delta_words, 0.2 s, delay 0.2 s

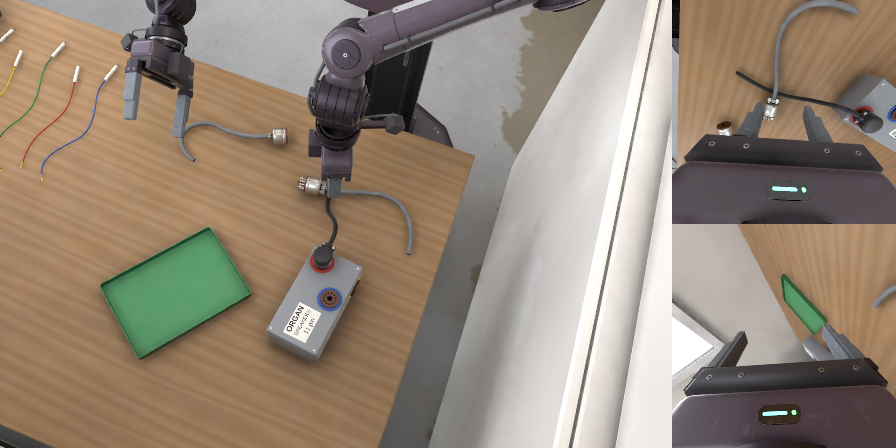R -253 909 632, -8 37 -92, 46 84 30, 110. L 48 955 566, 1 100 -1, -1 -1 -100, 56. Camera 1053, 5 90 44, 100 -5 0

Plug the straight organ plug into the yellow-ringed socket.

R right 45 down 3 near 35 tipnear 9 ccw 6 tipleft 20 L left 25 down 26 away 21 cw 10
